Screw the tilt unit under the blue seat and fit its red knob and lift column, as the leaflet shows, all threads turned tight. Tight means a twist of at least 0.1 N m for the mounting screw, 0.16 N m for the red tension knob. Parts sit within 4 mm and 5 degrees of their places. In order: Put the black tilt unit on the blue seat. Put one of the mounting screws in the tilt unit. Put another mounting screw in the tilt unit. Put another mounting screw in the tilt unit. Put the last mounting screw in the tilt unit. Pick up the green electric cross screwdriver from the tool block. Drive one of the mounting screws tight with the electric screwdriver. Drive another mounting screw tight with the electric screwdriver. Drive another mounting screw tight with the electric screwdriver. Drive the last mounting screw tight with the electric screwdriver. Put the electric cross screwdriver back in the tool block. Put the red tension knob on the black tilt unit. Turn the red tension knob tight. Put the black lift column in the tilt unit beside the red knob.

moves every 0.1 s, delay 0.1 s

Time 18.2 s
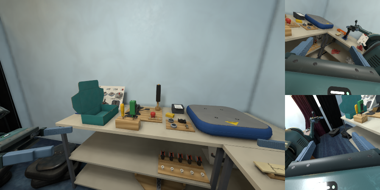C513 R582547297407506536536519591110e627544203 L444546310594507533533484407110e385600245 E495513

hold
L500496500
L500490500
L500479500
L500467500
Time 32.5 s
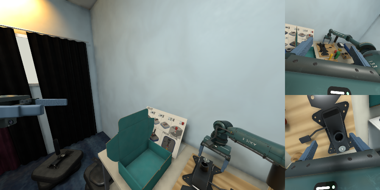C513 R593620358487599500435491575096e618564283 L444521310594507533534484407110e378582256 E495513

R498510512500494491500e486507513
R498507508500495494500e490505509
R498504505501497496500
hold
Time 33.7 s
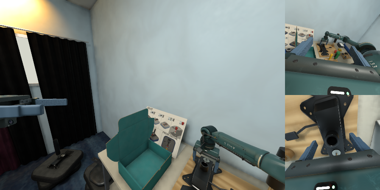C513 R591634364500600499428500570096e609570291 L444521310594507533533484407110e378582256 E495513

R500526500
R500524500
R500518499
R500511500
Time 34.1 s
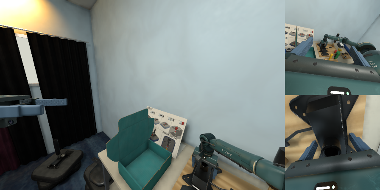C513 R591644364500600499428500570096e606575292 L444521310594507533533484407110e378582256 E495513

R500506500
hold
hold
R500499500500500500460
R500499500500500500460
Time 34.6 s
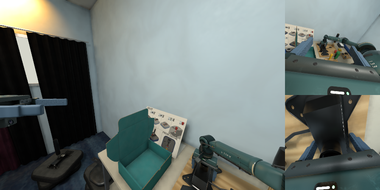C513 R591647364500600500428500570096e606576292 L444521310594507533533484407110e378582257 E495513

R500500500500500500460
R500500500500500500460
R500500500500500500460
R499500501500500501460
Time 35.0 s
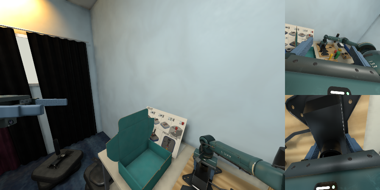C513 R591647364500600499428501570069e606576292 L444521310594507533533484407110e378582257 E495513

R499500501500500500490
R499500501500500500490
R499500501500500500490
hold
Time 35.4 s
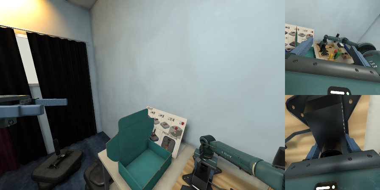C513 R591647364499600500429500570068e606576291 L444521310594507533533484407110e378582257 E495513

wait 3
R499499501
R499498501
R499495501
R499491501
R499488501
R499486501
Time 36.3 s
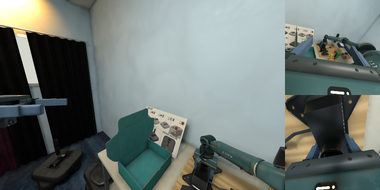C513 R591646363499600500428499570068e606576291 L444521310594507533533484407110e377582256 E495513

R499486501
R500488501
R500485500
hold
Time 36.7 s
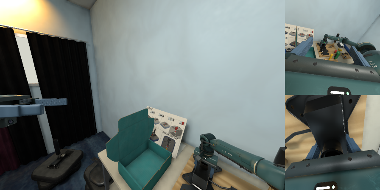C513 R591644363499600499428500570068e606575291 L444521310594507533533484407110e377582256 E495513

hold
hold
R500492500
R500489500
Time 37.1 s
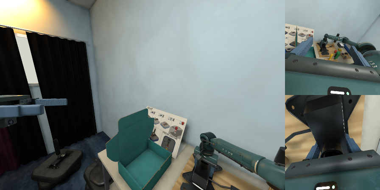C513 R591642363499600500428500570068e607574291 L444521310594507533534484407110e377582256 E495513

R500485500
R499482498500502499500
R495475491500514499500
R491468484500526499500
